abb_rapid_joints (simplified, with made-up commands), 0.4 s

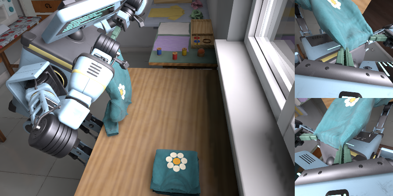R joints 135 58 -67 127 154 -74 78, 276 -115 350, -43 66 -61, -17 -73 -66, 4. L joints 131 50 -62 126 -31 72 -96, 277 80 353, -43 -66 -61, 16 -73 67, 4. Torso joints 324. Base. Camera 605 -885 798, -15 76 -63, 99 14 -6
T_ROB_R: MoveAbsJ [134.8,57.6,-66.7,127.0,153.9,-74.1,78.1], v10, fine, tool0;
T_ROB_R: g_MoveTo 3.8;
T_ROB_L: MoveAbsJ [131.4,49.7,-62.2,126.0,-31.2,72.0,-96.1], v10, fine, tool0;
T_ROB_L: g_MoveTo 3.7;
Set_torso [323.7];
Set_base [0.0,0.0,0.0];

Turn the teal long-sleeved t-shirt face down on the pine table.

T_ROB_R: g_MoveTo 1.1;
T_ROB_L: MoveAbsJ [131.4,49.8,-62.1,126.0,-31.3,71.9,-96.1], v10, fine, tool0;
T_ROB_L: g_MoveTo 0.9;
Set_base [-0.2,0.0,0.0];
